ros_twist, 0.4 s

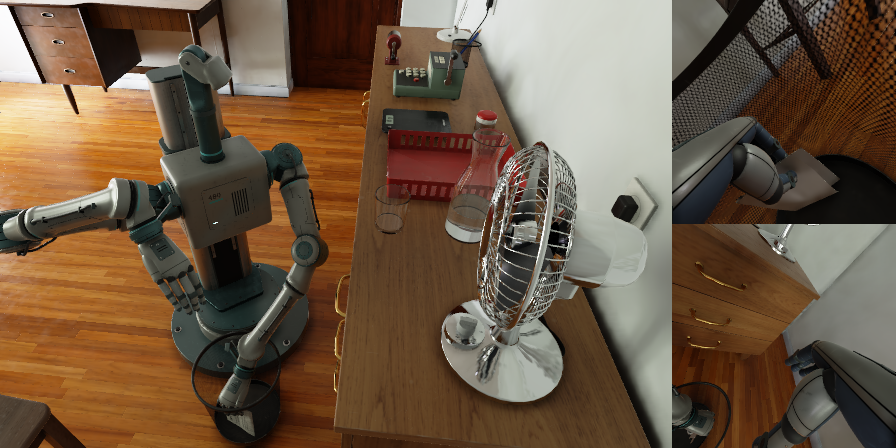R 417 -209 724, 0 0 -100, 97 25 0, 93, tips 15 -10 122, 21 103 119, 4 105 123, -13 105 119, -28 102 98. L 400 -191 131, 2 -6 -100, -48 87 -6, 0, tips 15 -37 122, 21 -52 120, 4 -50 123, -13 -48 120, -28 -50 106. Camera 1097 -268 1429, -63 41 -65, 54 84 1

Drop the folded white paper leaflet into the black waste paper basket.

right_twist: {linear: {x: 0.000, y: 0.000, z: 0.000}, angular: {x: 0.00, y: 0.00, z: 0.00}}
right_gripper: {position: 0.093}
right_thumb: {thumb_x: 0.000, thumb_y: 0.000, thumb_z: 0.000}
right_index: {index_x: 0.000, index_y: 0.000, index_z: 0.000}
right_middle: {middle_x: 0.000, middle_y: 0.000, middle_z: 0.000}
right_ring: {ring_x: 0.000, ring_y: 0.000, ring_z: 0.000}
right_little: {little_x: 0.000, little_y: 0.000, little_z: 0.000}
left_twist: {linear: {x: -0.018, y: 0.032, z: -0.013}, angular: {x: 0.22, y: 0.12, z: 0.00}}
left_gripper: {position: 0.027}
left_thumb: {thumb_x: 0.000, thumb_y: 0.021, thumb_z: 0.000}
left_index: {index_x: 0.000, index_y: -0.034, index_z: 0.005}
left_middle: {middle_x: 0.003, middle_y: -0.038, middle_z: -0.003}
left_ring: {ring_x: 0.000, ring_y: -0.039, ring_z: -0.003}
left_little: {little_x: 0.001, little_y: -0.041, little_z: 0.003}
